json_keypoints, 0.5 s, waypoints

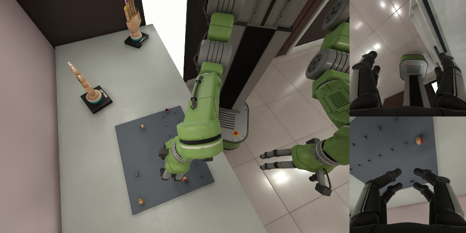R 645 -270 113, 6 -27 -96, 98 21 0, 25, tips 19 -20 146, 18 21 147, -18 20 147, -18 -21 147. L 562 106 101, 0 0 -100, 0 -100 0, 126, tips 18 74 147, 18 -74 147, -18 -74 147, -18 74 147. Base. Camera 752 -218 638, -47 -13 -87, -24 97 -1
{"right": {"points": [638.7, -237.9, 228.2, 623.4, -275.2, 112.9, 667.5, -265.6, 112.8], "thumb": [18.7, -20.4, 146.3], "index": [18.4, 20.7, 146.5], "middle": [-18.4, 20.3, 146.7], "ring": [-18.4, -20.6, 146.6]}, "left": {"points": [561.6, 105.8, 221.4, 561.6, 32.9, 101.3, 561.6, 179.0, 101.5], "thumb": [18.4, 74.0, 146.6], "index": [18.4, -74.1, 146.5], "middle": [-18.4, -74.1, 146.5], "ring": [-18.4, 74.1, 146.5]}, "base": [0.0, 0.0, 0.000]}

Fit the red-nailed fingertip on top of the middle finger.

{"right": {"points": [661.4, -189.6, 194.2, 649.6, -229.8, 79.5, 693.0, -217.4, 79.5], "thumb": [18.7, -20.5, 146.2], "index": [18.4, 20.9, 146.4], "ring": [-18.4, -20.1, 146.6]}, "left": {"points": [562.0, 106.3, 221.2, 561.7, 33.4, 101.1, 561.8, 179.5, 101.3]}, "base": [0.1, -0.1, 0.000]}
